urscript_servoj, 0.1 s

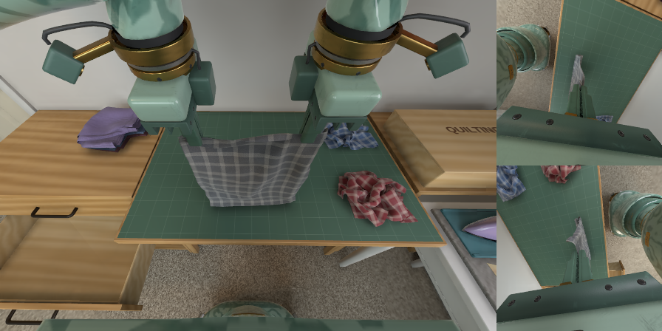R joints 124 32 -83 122 148 -117 41, 379 -93 1128, 17 0 -99, -99 0 -17, 2. L joints 115 29 -75 122 150 -128 51, 376 85 1123, 17 0 -99, 99 0 17, 2. Torso joints 294. Base. Head 0 52. Camera 159 0 1323, 62 0 -78, 0 -100 0
servoj([2.1622, 0.5527, -1.4555, 2.1240, 2.5784, -2.0404, 0.7098]) # right
rq_move(251) # right
servoj([2.0111, 0.4996, -1.3077, 2.1217, 2.6255, -2.2341, 0.8914]) # left
rq_move(251) # left
set_torso([0.294])
set_base([0.000, 0.000, 0.0000])
set_head([0.0017, 0.9006])

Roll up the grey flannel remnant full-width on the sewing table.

servoj([2.2476, 0.5398, -1.4445, 2.0988, 2.6760, -2.0586, 0.7212]) # right
rq_move(255) # right
servoj([2.1023, 0.5056, -1.3034, 2.1083, 2.7161, -2.2379, 0.8892]) # left
rq_move(255) # left
set_base([0.000, 0.000, 0.0001])
set_head([0.0017, 0.9019])
